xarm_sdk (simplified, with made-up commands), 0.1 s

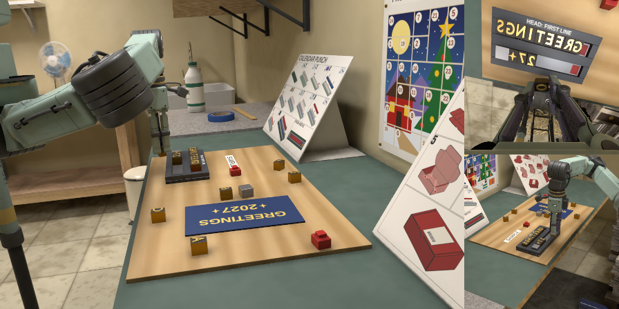R 519 120 943, 0 1 -100, 23 -97 -1, 25. Camera 584 -831 1177, 12 95 -28, 99 -14 -7
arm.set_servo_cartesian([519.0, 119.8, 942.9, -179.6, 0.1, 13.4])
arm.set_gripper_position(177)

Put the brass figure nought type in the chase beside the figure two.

arm.set_servo_cartesian([532.6, 119.4, 942.9, -180.0, -0.3, 39.4])
arm.set_gripper_position(150)
